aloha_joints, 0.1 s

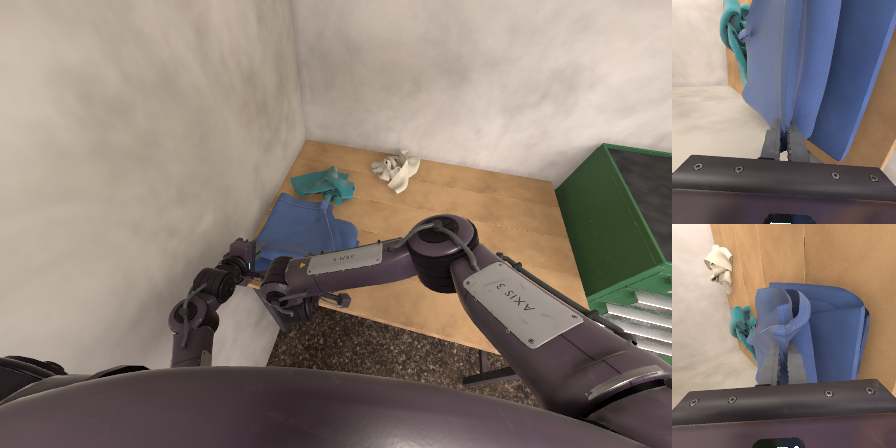R joints 65 -15 -117 73 -83 -71 113, 457 77 866, 80 -12 -58, -58 8 -81, 8. L joints -22 -8 20 110 -29 -32 88, 482 263 866, 80 -11 -58, -58 8 -81, 8. Torso joints 812. Base. Head 6 54. Camera 127 9 1513, 58 6 -81, 10 -100 0
[-0.387, -0.144, 0.356, 1.925, -0.509, -0.567, 1.543, 0.07, 1.128, -0.257, -2.039, 1.270, -1.447, -1.239, 1.964, 0.07, 0.812, 0.000, 0.000, 0.000, 0.100, 0.948]

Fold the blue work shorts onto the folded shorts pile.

[-0.430, -0.151, 0.373, 1.903, -0.521, -0.476, 1.526, 0.06, 1.032, -0.251, -2.015, 1.233, -1.436, -1.358, 1.936, 0.05, 0.812, 0.000, 0.000, 0.000, 0.098, 0.948]
